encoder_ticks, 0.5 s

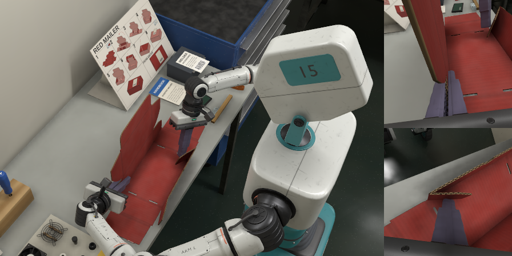R joints 54 39 -63 104 79 -81 88, 427 -84 37, -4 39 -92, 52 79 31, 0. L joints 62 42 -83 68 -39 55 -93, 541 105 36, 5 -86 -50, -100 -6 0, 3. Torso joints 392. Base. Camera -9 868 1477, 25 -58 -78, -89 -46 6
2667,2493,1331,3236,2946,1126,3047,0,2759,2531,1099,2817,1608,2676,991,3,392,0,0,2048

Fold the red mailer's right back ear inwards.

2633,2589,1411,3086,3120,1131,3007,0,2751,2529,1101,2813,1612,2673,986,0,393,0,0,2048
